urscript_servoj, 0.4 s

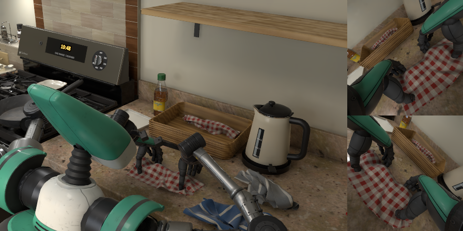R joints 116 66 -72 132 -96 77 -129, 470 -124 930, -3 10 -99, 94 34 1, 72, tips 15 3 124, 21 90 125, 4 90 125, -12 91 122, -28 92 108. L joints 129 41 -84 127 78 -82 78, 463 13 933, -2 -10 -99, -98 21 -1, 72, tips 15 -3 124, 21 -91 125, 4 -91 125, -13 -91 122, -27 -93 108. Torso joints 101. Base. Camera -435 -627 1638, 77 47 -42, 54 -84 4
servoj([2.0301, 1.1486, -1.2558, 2.3077, -1.6699, 1.3457, -2.2576]) # right
rq_move(64) # right
set_thumb([0.015, 0.003, 0.124]) # right
set_index([0.021, 0.090, 0.125]) # right
set_middle([0.004, 0.090, 0.125]) # right
set_ring([-0.012, 0.091, 0.122]) # right
set_little([-0.028, 0.092, 0.108]) # right
servoj([2.2465, 0.7243, -1.4608, 2.2214, 1.3654, -1.4287, 1.3677]) # left
rq_move(63) # left
set_thumb([0.015, -0.003, 0.124]) # left
set_index([0.021, -0.091, 0.125]) # left
set_middle([0.004, -0.091, 0.125]) # left
set_ring([-0.013, -0.091, 0.122]) # left
set_little([-0.027, -0.093, 0.108]) # left
set_torso([0.101])
set_base([0.000, 0.000, 0.0000])

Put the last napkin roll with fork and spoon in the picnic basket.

servoj([2.0295, 1.1494, -1.2566, 2.3070, -1.6688, 1.3473, -2.2578]) # right
rq_move(65) # right
set_thumb([0.015, 0.004, 0.124]) # right
set_index([0.021, 0.089, 0.125]) # right
set_middle([0.004, 0.090, 0.126]) # right
set_ring([-0.013, 0.090, 0.122]) # right
servoj([2.2426, 0.7236, -1.4640, 2.2248, 1.3582, -1.4271, 1.3722]) # left
rq_move(62) # left
set_ring([-0.012, -0.091, 0.122]) # left
set_base([0.000, 0.000, -0.0001])
